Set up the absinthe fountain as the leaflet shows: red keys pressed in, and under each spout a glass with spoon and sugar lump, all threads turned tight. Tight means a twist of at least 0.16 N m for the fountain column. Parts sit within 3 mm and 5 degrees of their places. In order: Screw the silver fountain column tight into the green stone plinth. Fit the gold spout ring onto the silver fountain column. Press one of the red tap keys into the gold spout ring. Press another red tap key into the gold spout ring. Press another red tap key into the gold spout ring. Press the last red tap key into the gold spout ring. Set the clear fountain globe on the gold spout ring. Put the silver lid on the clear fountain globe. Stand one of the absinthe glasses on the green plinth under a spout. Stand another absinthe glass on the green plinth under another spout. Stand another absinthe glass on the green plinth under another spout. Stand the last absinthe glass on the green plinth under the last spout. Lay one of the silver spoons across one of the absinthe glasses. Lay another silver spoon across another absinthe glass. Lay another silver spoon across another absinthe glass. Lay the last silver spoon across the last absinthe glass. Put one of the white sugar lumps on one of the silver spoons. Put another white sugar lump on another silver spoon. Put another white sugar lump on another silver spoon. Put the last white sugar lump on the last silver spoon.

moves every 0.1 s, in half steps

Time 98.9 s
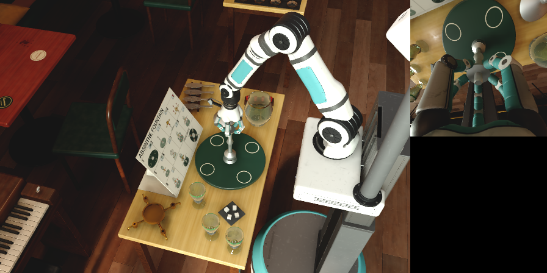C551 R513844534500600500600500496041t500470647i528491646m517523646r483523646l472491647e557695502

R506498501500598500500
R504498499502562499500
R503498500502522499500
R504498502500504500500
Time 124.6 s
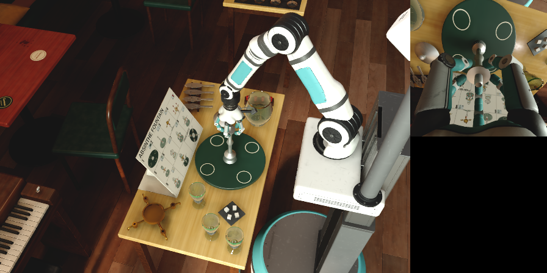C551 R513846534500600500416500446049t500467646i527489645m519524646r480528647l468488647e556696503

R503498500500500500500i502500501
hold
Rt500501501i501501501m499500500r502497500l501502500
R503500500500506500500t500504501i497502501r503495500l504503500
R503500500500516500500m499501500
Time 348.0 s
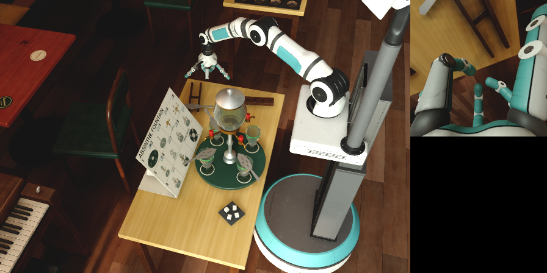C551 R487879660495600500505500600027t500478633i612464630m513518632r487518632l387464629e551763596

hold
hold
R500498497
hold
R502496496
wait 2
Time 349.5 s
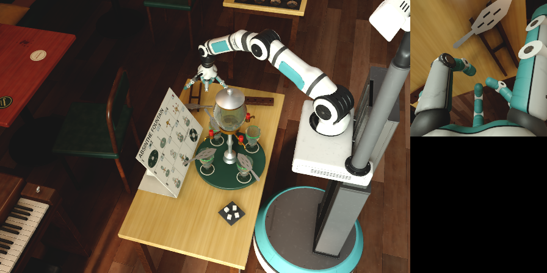C551 R487878633495600500506500600027t500478633i612464630m513518632r487518632l387464629e550762573

B488544499
R501500502 B491534500
B495521500
B498508500
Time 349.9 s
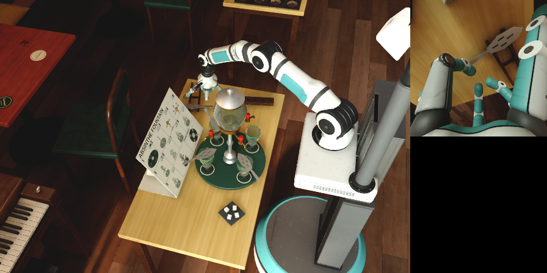C551 R486878620495600501506500600027t500478633i612464630m513518632r487518632l387464629e550763557

hold
hold
hold
hold
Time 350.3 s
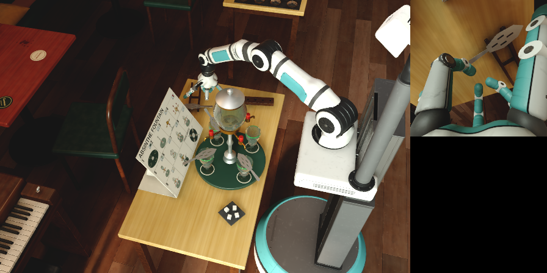C551 R487879621495600500506500600027t500478633i612464630m513518632r487518632l387464629e550763557

hold
hold
hold
R502500499
R503516500
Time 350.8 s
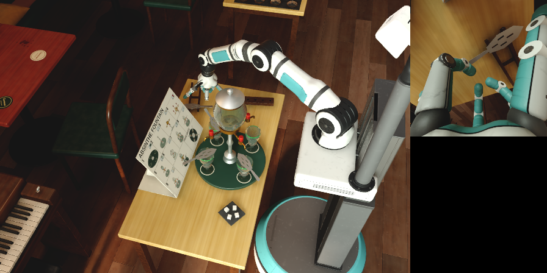C551 R487879621495600500506500600027t500478633i612464630m513518632r487518632l387464629e550763557

R502534503500502500500
R502544503
R500540500
R502522499
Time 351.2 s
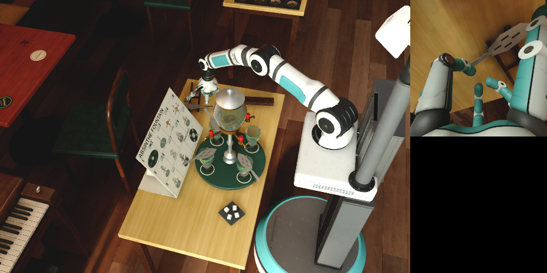C551 R487888621495600500507500600027t500478633i612464630m513518632r487518632l387464629e549771558

R502504499
hold
hold
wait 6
R492514493
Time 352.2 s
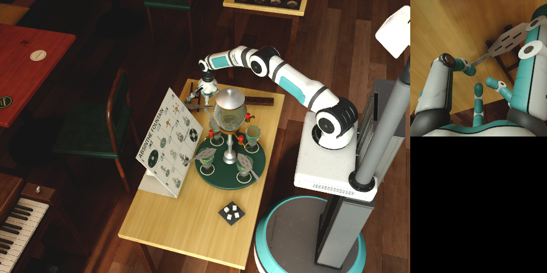C551 R487889621495600500507500600027t500478633i612464630m513518632r487518632l387464629e549771558

R486532491
R484540492
R488540494
R495536494
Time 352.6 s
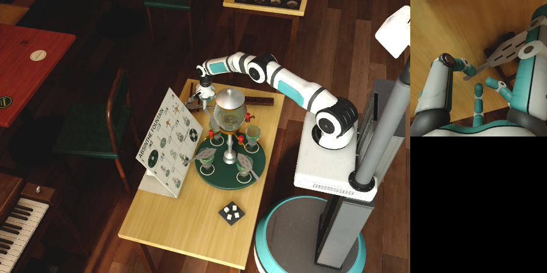C551 R483897620495600500507500600027t500478633i612464630m513518632r487518632l387464629e547781558

R499530496
R502516499
hold
R502498499
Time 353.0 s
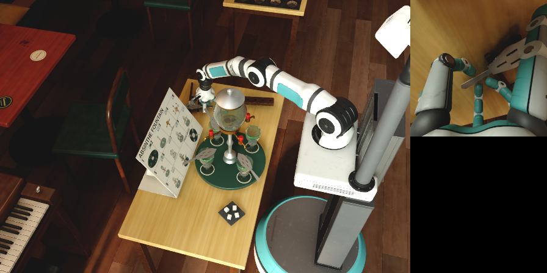C551 R483901620495600500507500600027t500478633i612464630m513518632r487518632l387464629e547785557

hold
Rt500502500m499499501r501499501
Rt500505500m497496501r502496501
Rm497496500
Rt500505500m497496500r503496500
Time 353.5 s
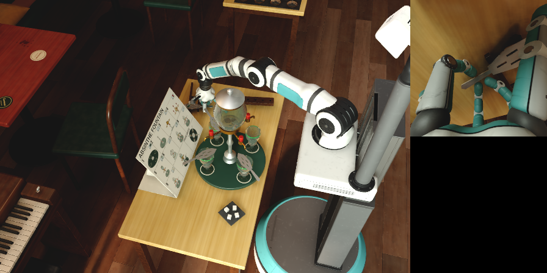C551 R483901620495600500507500600021t500482633i612464630m511515633r488515633l387464629e547785557

Rt500505500m497495500r504495500
Rt500505500m497496500
Rt500505500m497495500r503495500
Rm496495499r502497499
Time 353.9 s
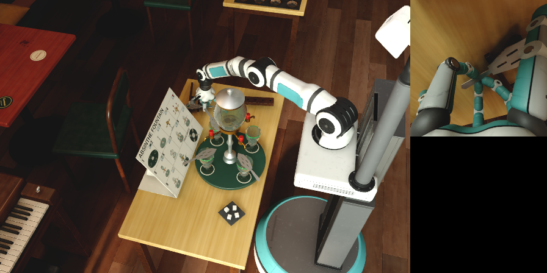C551 R483901620495600500507500600011t500487633i612464630m508511633r492511634l387464629e547785557

Rt500501499m499499499r501498499
Rt500503496m499498497r502497496l502500501
Rt500506495i497501503m498497496r503496496l506502505
Rt500507495i493502506m498496496r503495496
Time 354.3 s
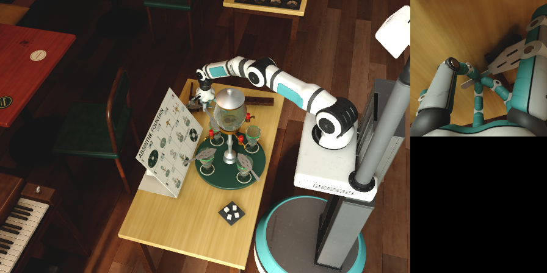C551 R483901620495600500507500600009t500488632i611464631m507510632r493511633l390464631e547785557

Rt500506496i492502507l506502505
Ri492502506l506502505
Rt500502499m499498499r501498499l506502505
Ri499501501l506502504
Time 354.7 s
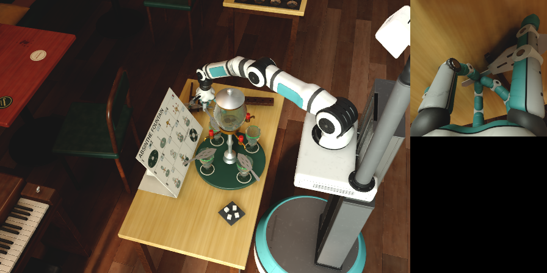C551 R483901620495600500507500600007t500489632i603466638m507509632r493510632l396466636e547785557

Ri503499498l505502504
Ri502499499l498499498
Rt500501499i502499499l498499498
Ri502499499
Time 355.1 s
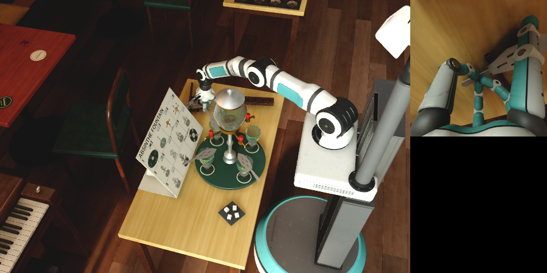C551 R483901620495600500507500600007t500489632i602467639m507509632r493510632l398467638e547785557

Rl498499498
Rl497499498
Ri502500498l496499497
hold
hold
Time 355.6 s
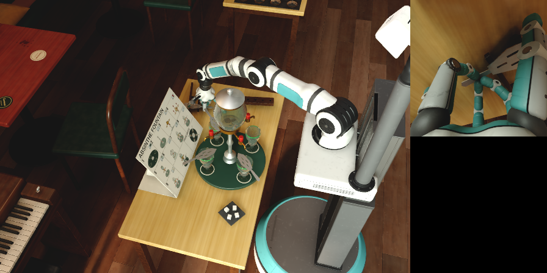C551 R483901620495600500507500600007t500489632i604466636m507509632r493510632l394466635e547785557

hold
hold
R505478496
R511456494
R521444489500496500500
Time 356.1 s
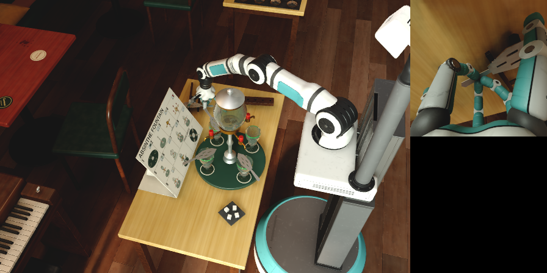C551 R484897619495600500507500600007t500489632i605466636m507509632r493510632l394466634e547779557

R537446482500492500500
R558450471500488500500
R577454459500484500500
R592456452500480500500
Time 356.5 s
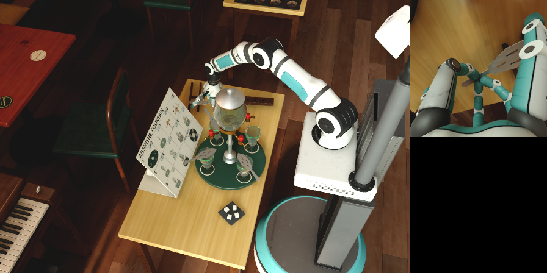C551 R496887613494600500498500600007t500489632i605466636m507509632r493510632l394466634e552757556

R601458448499478498500
R603460444499480498500
R602460442499480498500
R602458442499480498500
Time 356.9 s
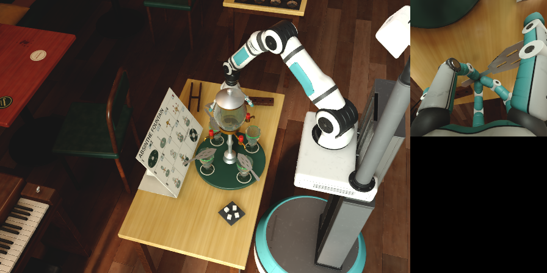C551 R518878602494600500482499598007t500489632i605466636m507509632r493510632l394466634e562736552

R603460441499480498500
R601462438499480498500
R600464436499480498500
R598468430499482498500
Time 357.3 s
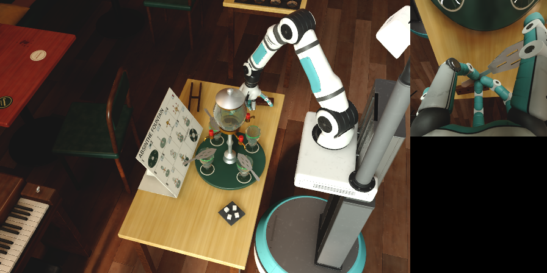C551 R540869589495600499467499594007t500489632i605466636m507509632r493510632l394466634e574721545

R592472422499482498500
R582478417500484500500
R570486414500486500500
R541498418499488498500
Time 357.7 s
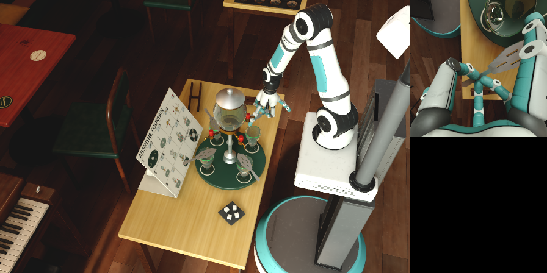C551 R558865571495600499455499589007t500489632i605466636m507509632r493510632l394466634e584710535

R511508429499492498500
R487514450497496500500
R476514468497498500500
R482508486
